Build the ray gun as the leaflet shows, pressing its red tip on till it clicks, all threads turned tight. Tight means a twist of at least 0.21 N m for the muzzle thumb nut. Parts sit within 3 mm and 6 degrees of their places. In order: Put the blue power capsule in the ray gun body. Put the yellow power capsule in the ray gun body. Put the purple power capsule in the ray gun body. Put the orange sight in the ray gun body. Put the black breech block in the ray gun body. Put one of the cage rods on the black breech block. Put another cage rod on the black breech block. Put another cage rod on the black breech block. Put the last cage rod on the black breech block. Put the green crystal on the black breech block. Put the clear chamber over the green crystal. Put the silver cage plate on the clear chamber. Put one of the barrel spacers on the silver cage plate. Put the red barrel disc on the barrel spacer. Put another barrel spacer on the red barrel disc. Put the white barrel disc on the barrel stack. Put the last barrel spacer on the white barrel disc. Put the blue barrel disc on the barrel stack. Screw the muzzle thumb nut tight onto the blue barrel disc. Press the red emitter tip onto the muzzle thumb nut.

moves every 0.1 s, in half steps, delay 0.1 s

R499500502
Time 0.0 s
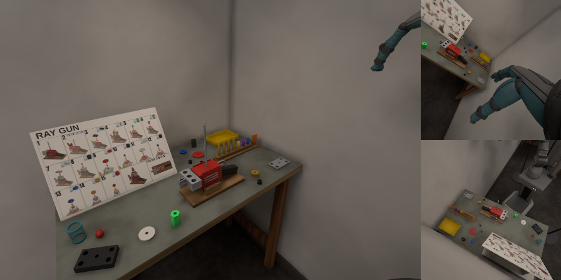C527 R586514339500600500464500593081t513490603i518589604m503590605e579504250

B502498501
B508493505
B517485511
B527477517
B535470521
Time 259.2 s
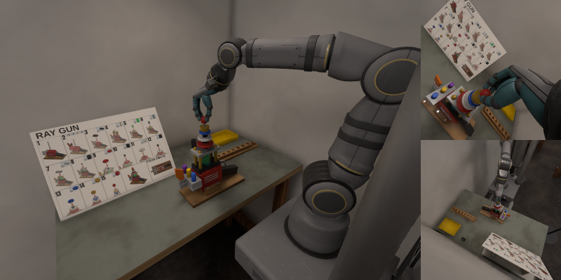C527 R493555396500600500427500569013t513524604i520549605m503549605e579516339

R501512503i497482493m503488494
R501516503t502531486i497481492
R499518502498498499500
R499520502t500529487i500477490m503487493
R501522503t497529487i503476489
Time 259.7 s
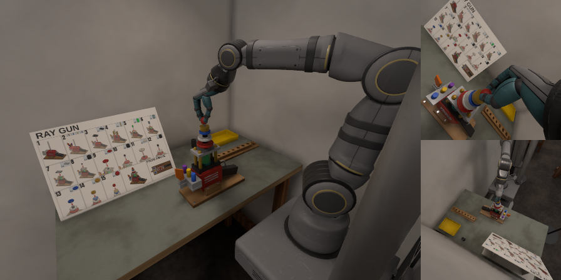C527 R493556396500600500427500569012t517526603i513552606m502549605e580516338

R499524502
Rt496529487i498479491m500485492
Rt498531486i497482492
hold
Ri496485494m496484492
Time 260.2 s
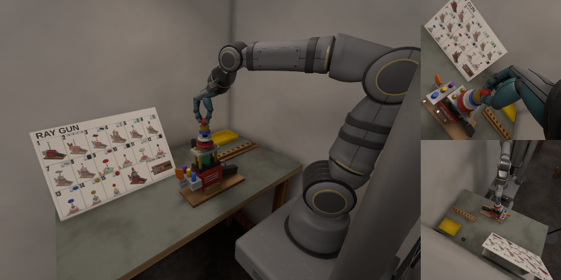C527 R493557397499600500427500568013t512524604i524547605m509551605e580516339

Ri493492497m495482491
Rt505531486
Rt504516495i499495498m500490496
R501512507t502500500i502498499m504499500
R502508505t502499500i503499499m504501500
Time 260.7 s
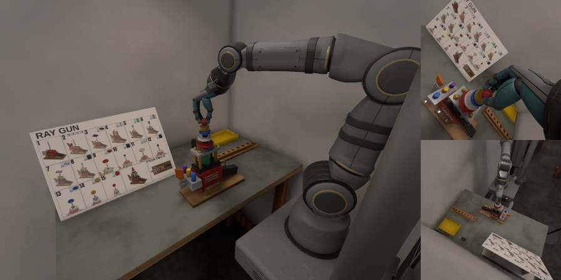C527 R493557396499600500427500568013t507524603i521546605m504551605e580516339

R502504505t501499500i502501499m502502500
R501490503t501499500i502502500m501503500
R501474503t501499500i501503500m501503500
R506450496t502493500i500513500m501508500
R518422488t503488501i499517501m499512500
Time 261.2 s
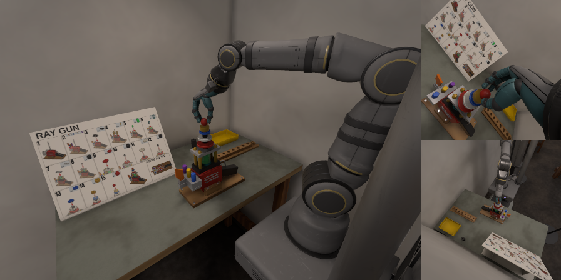C527 R493555396500600499427500568019t509520604i525549605m508555605e580516339

R539412471t503486501i498520501m498515500
R564422451t502491501i497513501
R572446444t501497500i497507500m499506500
R565466449t501500500i497503500
R545482467
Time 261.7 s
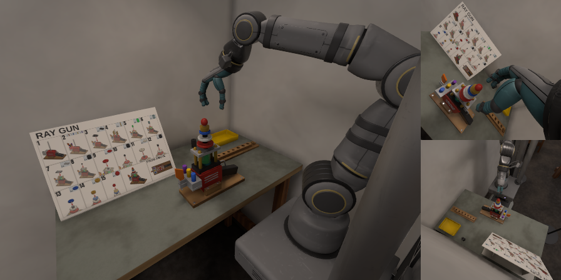C527 R502541389500600500427500568050t512508605i522570606m506571605e586518335

hold
R509498495
R503500499
hold
hold
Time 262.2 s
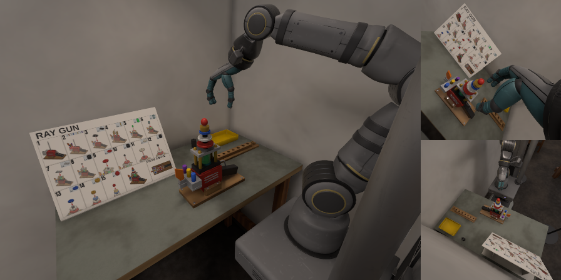C527 R506540385500600500427500568050t513508605i520571606m506571605e591520333

hold
hold
hold
hold
hold
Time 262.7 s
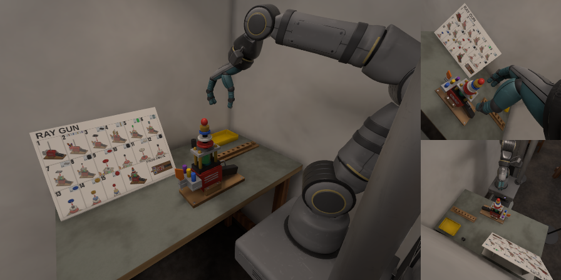C527 R507540385500600499427500568050t513508605i520571606m506571605e591520333

done
